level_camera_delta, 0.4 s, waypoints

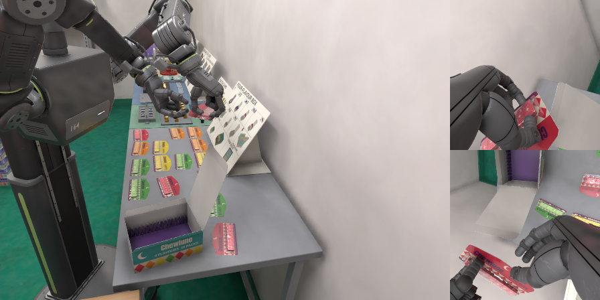R -93 276 720, 96 7 -27, -8 100 -1, 13, tips 13 26 105, 20 52 105, 5 52 105, -8 33 56, -18 32 50. L -26 277 660, 0 100 0, -96 0 28, 8, tips 14 -23 91, 15 -52 92, 5 -37 53, -8 -35 47, -18 -35 43. Base. Camera 643, 3 49 87, 100 -6 0

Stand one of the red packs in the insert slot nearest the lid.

R524504494497501499499t500500500i500500500m500500500r500501499l500500500 L500500500500500500492t500493496i502510495m500500501r500500500l500500500 B500500500
